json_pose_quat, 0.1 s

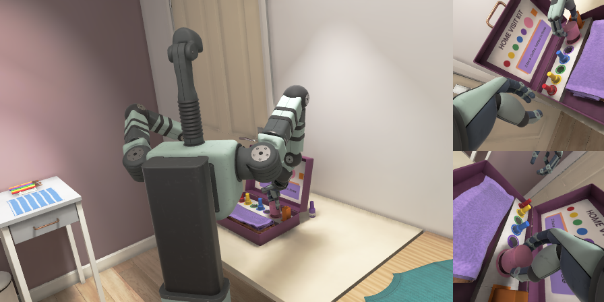R 408 -168 80, 5 0 -100, 85 52 4, 39, tips 12 7 104, 20 60 105, 5 59 105, -8 36 47. L 520 84 153, 1 0 -100, -51 86 -1, 24, tips 13 -21 104, 20 -58 105, 5 -58 105, -9 -34 56. Base. Camera -1027 -455 798, 91 30 -30, 27 -96 -11
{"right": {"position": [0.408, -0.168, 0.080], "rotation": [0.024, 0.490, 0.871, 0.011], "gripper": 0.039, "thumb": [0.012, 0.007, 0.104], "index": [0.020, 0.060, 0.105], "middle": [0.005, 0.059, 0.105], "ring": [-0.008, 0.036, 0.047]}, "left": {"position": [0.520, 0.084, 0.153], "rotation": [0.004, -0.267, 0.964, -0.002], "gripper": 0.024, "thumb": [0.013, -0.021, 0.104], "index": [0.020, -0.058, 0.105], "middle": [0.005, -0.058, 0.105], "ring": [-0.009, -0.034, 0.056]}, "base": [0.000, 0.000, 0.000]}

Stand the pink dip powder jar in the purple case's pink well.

{"right": {"position": [0.407, -0.169, 0.075], "rotation": [0.015, 0.490, 0.871, 0.011], "gripper": 0.024, "thumb": [0.013, 0.027, 0.102], "index": [0.019, 0.051, 0.104], "middle": [0.005, 0.049, 0.102]}, "left": {"rotation": [0.005, -0.267, 0.964, -0.002], "thumb": [0.013, -0.020, 0.104]}}
